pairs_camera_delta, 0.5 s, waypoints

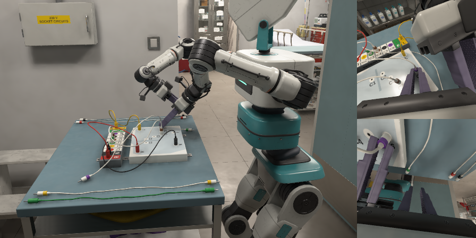R 39 -41 1463, 75 60 27, -8 -33 94, 26. L -66 21 1391, -62 63 46, 34 -32 89, 13. Base. Camera 523, -2 -95 -32

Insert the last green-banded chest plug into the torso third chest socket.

R: position x=+0 y=+0 z=+0 | L: position x=+0 y=+0 z=+0 rotation rx=+0.0 ry=+0.0 rz=+0.0 grip=+10 | base forward=+0 left=+0 turn_left=+0.0
